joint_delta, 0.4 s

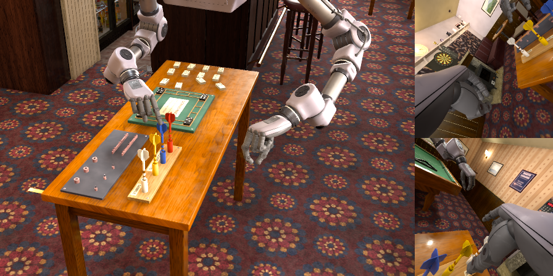R joints -33 6 117 -120 53 110, 272 -66 211, 20 31 -93, 59 72 37, 65, tips 15 -7 124, 25 101 126, 5 43 74, -11 40 66, -27 38 60. L joints -34 46 104 -76 25 84, 350 301 213, 43 -6 -90, -55 78 -31, 12, tips 15 -33 124, 22 -61 125, 5 -60 125, -11 -40 66, -27 -38 59. Torso joints 657. Base. Camera 1405 571 940, -79 -31 -52, -38 93 2

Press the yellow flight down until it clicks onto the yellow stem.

R586485459405655707476t500518490i498484494m500500500r500500500l500500500 L500500500500500500501t500500500i500501500r500500500l500500500 B500500500
